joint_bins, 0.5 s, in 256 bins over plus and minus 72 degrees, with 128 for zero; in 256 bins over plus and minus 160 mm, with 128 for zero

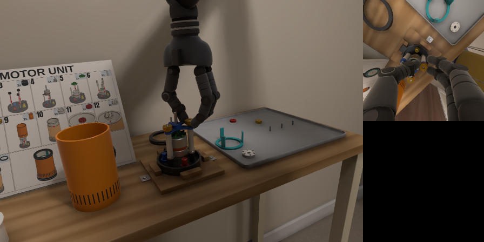R joints 95 26 -119 127 -66 -12 -8, 526 -77 137, -1 0 -100, -97 -25 1, 14, tips 0 -19 177, 15 17 178, -15 18 178. Torso joints 902. Base. Camera 163 308 307, 68 -66 -32, -71 -70 -7

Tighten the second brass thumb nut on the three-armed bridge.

128 128 128 128 128 128 132 0 128 144 121 128 115 123 128 115 123 128 128 128 128
